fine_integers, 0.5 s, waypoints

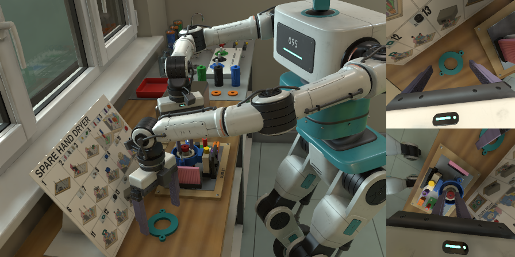R 474 -59 110, 0 0 -100, 100 -6 0, 27. L 607 140 39, -1 0 -100, -80 -59 0, 118. Base. Camera 712 955 764, -22 -84 -50, -95 30 -8
47370,-5909,11013,-22879,-21515,-64,2749,60701,14030,3933,28052,-14140,-89,11828,0,0,0

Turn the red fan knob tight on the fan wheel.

47415,-5853,10803,-20991,-23357,-53,3374,60717,14035,3914,28051,-14139,-94,11828,-1,-1,4
